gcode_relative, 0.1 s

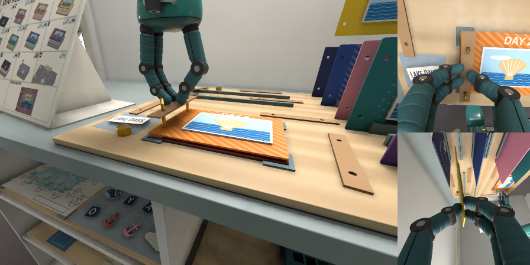R 640 -336 1051, 9 70 -71, -99 13 1, 0, tips 0 -8 144, 12 7 146, -12 5 145. L 427 120 842, -1 0 -100, -15 -99 0, 3, tips 0 13 145, 12 -7 147, -12 -7 147. Base. Head 13 25. Camera 179 21 897, 88 21 -42, 23 -97 0

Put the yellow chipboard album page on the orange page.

T2 G91 G1 X-0.1 Y0.0 Z-6.2 A0.0 B0.0 C0.0 S0.0
